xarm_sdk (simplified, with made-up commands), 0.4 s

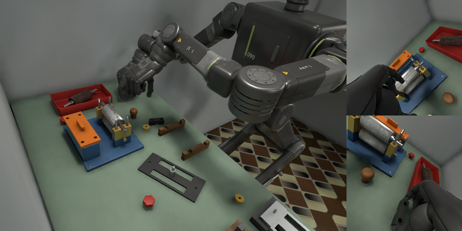R 454 -293 36, -1 8 -100, 99 15 0, 35, tips 15 12 125, 15 79 126, 6 44 67, -9 40 59, -21 40 54. L 493 -104 151, 0 -1 -100, -100 3 0, 47, tips 15 -4 124, 15 -89 126, 6 -44 74, -10 -39 63, -21 -39 59. Base. Camera 725 467 544, -45 -66 -60, -87 47 14
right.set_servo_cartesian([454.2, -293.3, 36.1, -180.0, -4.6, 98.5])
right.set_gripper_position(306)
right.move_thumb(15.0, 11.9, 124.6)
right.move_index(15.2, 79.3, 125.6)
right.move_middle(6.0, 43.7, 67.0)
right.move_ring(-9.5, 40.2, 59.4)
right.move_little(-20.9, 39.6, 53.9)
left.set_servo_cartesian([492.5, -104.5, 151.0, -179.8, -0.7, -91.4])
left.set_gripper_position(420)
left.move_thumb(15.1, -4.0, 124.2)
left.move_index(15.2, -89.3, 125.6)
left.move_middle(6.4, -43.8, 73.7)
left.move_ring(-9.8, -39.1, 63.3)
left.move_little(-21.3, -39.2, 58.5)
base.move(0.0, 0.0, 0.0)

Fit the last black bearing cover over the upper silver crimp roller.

right.set_servo_cartesian([474.4, -273.6, 113.8, -179.9, -4.6, 98.4])
right.set_gripper_position(173)
right.move_thumb(16.1, 31.3, 122.5)
right.move_index(16.9, 61.2, 122.6)
right.move_middle(6.0, 43.7, 64.0)
right.move_ring(-9.5, 41.2, 57.4)
right.move_little(-20.9, 40.6, 51.9)
left.set_servo_cartesian([413.7, -109.2, 96.1, -179.9, -4.0, -99.0])
left.set_gripper_position(424)
left.move_thumb(15.6, -3.4, 124.4)
left.move_index(15.3, -89.5, 125.6)
left.move_middle(6.4, -43.8, 73.9)
left.move_ring(-9.9, -40.3, 66.0)
left.move_little(-21.4, -38.7, 59.9)
